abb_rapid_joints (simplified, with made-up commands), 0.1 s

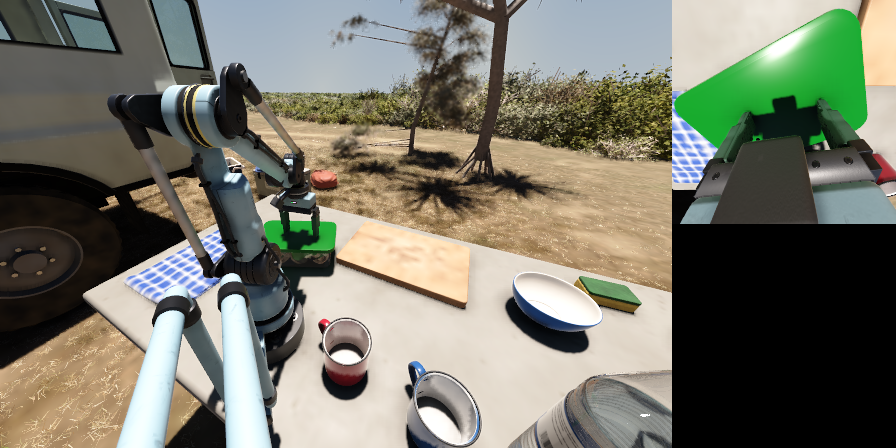R joints -61 -6 124 0 90 9, 136 245 103, 0 -1 -100, 79 -61 1, 91. Camera 31 -356 489, 30 80 -52, 94 -35 0
MoveAbsJ [-61.2,-5.9,124.4,-0.3,90.2,9.0], v10, fine, tool0;
g_MoveTo 91.0;

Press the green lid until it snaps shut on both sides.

MoveAbsJ [-61.2,-4.7,126.8,-0.1,90.2,9.0], v100, fine, tool0;
g_MoveTo 94.0;
